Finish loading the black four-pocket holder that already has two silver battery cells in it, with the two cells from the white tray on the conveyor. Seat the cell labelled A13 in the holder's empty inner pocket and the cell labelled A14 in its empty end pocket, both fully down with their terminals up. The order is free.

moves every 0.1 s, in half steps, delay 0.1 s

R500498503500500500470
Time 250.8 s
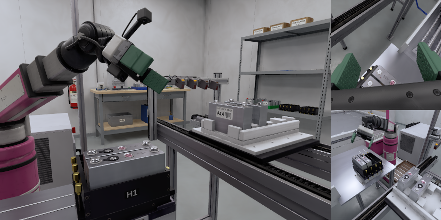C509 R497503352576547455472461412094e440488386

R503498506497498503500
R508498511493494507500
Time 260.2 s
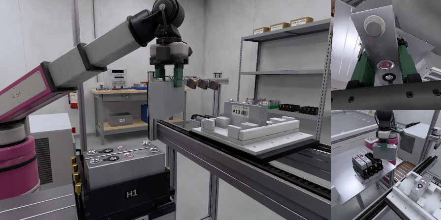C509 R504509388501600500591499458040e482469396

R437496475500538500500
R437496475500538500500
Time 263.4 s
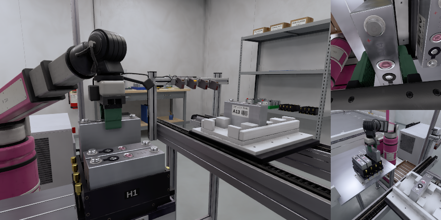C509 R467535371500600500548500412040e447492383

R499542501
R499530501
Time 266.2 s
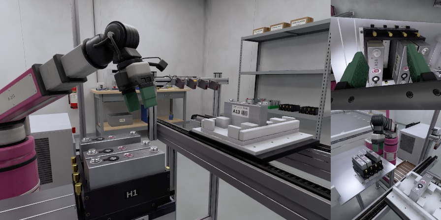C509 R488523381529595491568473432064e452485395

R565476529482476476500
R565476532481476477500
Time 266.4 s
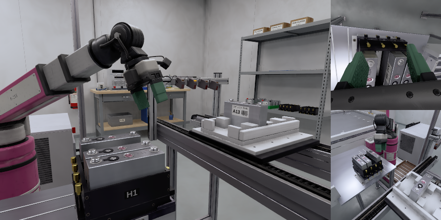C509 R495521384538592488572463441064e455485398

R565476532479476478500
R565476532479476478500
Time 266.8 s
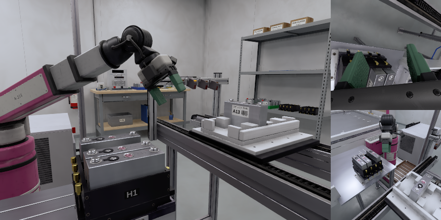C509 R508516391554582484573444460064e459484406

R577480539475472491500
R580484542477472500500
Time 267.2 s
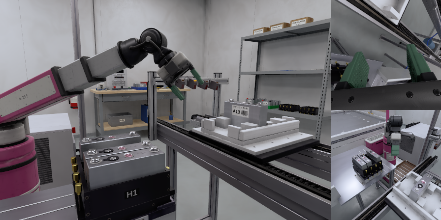C509 R524513399561577482576437485064e470484414

R563502536490474527500
R559504535492476530500
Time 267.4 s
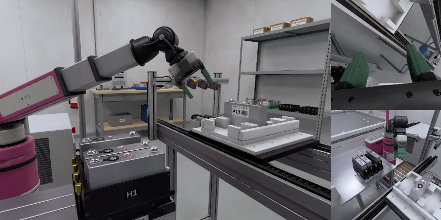C509 R530513402558580483580441493064e479482416

R556506535494476531500
R556506535495476530500
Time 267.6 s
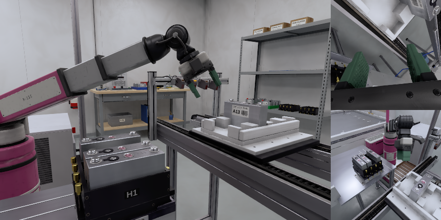C509 R538514407548586486588452505064e489480418

R555506533498476530500
R555504533498474530500
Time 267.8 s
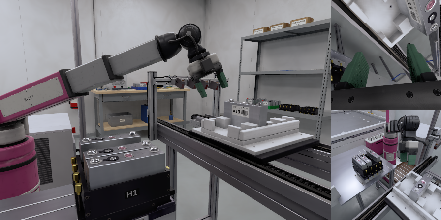C509 R542514409542590487591459511064e498478420

R555502533500474528500
R555502533501474530500
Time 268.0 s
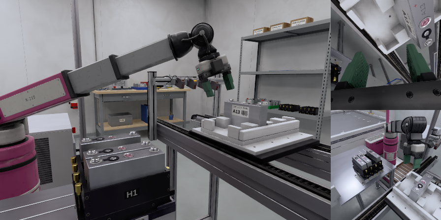C509 R549515414531595491593472522064e508477422

R556504535502474528500
R556504535504474527500
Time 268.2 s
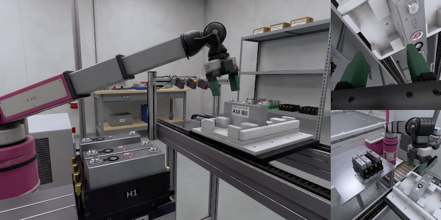C509 R555516417521598493593482531064e518475423

R552504533505474526500
R546502530504476524500
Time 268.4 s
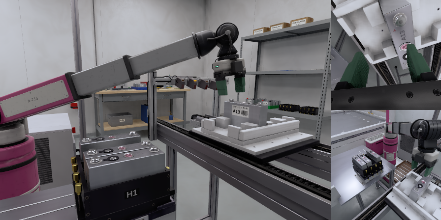C509 R560516420512599496591490539064e528475425

R536500523504480518500
R525498517504488513500
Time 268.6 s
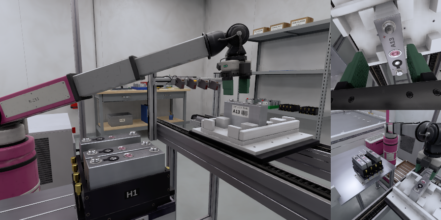C509 R565517423504600498588497547064e537475427

R513498510503494506500
R504498504
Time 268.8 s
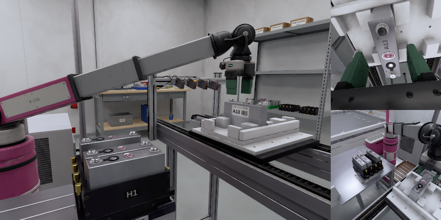C509 R567517424501600500587499550064e543474428

hold
R500498500500500500500
R500500500
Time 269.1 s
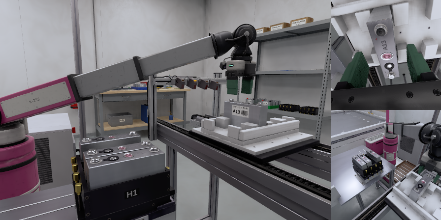C509 R568517425500600500586500551064e544474428

R504506490
R509516480
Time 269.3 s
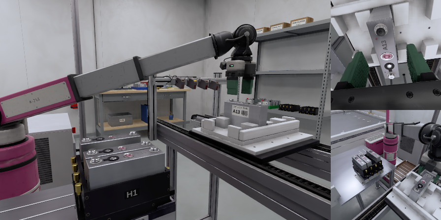C509 R568517425500600500586500551064e544475428

R513526476
R513532479
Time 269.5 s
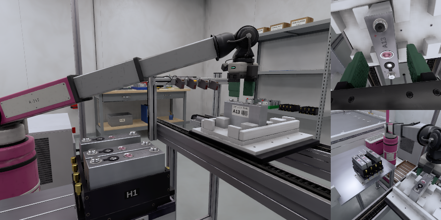C509 R568519423500600500586500551064e544476426

R509530486
R503524494
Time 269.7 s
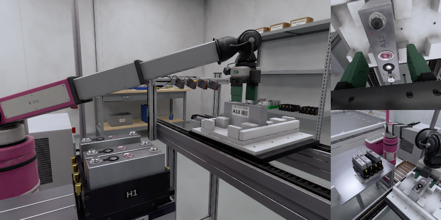C509 R570523420500600500586500551064e546479424

R499514501
hold
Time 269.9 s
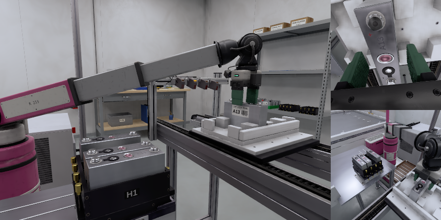C509 R570526419500600500586500551064e546482423

hold
R500498500500502500460
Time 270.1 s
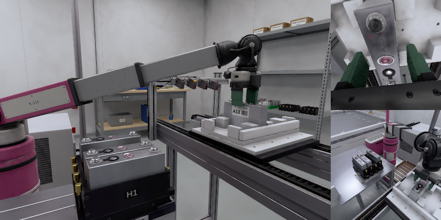C509 R570526420500600500586500551064e546483423

R500498500500502500460
R499498501500500500460
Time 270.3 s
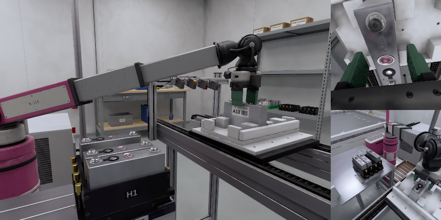C509 R570526419500600500586500550064e546483423

R500498503500500500460
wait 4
R499482501
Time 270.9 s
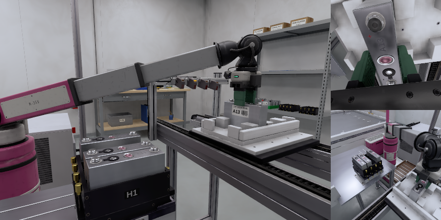C509 R570526419500600500586500550040e546483423

R499462501
R499432501
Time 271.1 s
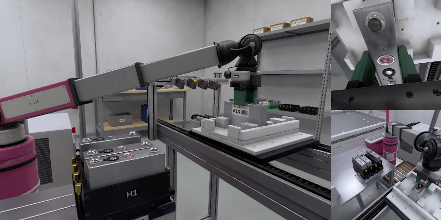C509 R570525419500600500587500550040e546482423

R499406501
R490404496499504499500
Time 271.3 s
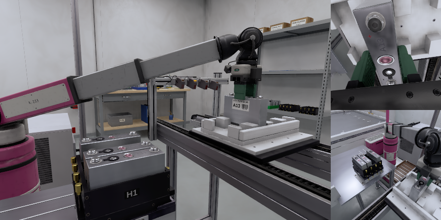C509 R570518419500600501587500550040e546478423

R478422488499510499500
R456450478500520500500
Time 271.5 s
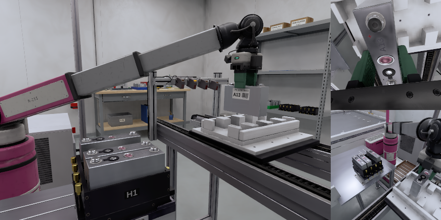C509 R569509419500600500588500548040e546469422

R438472468500528500500
R424484459500534500500
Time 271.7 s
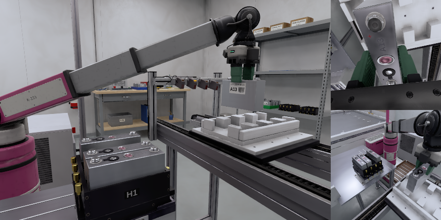C509 R564506416500600500591500541040e542465420

R419488456500536500500
R416492453500538500500
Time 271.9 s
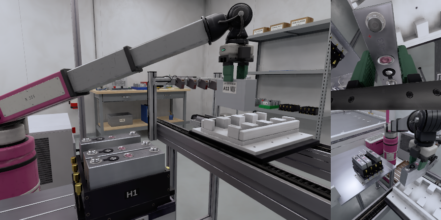C509 R556506411500600500596499529040e535464416

R416492453499538501500
R419492456499538501500
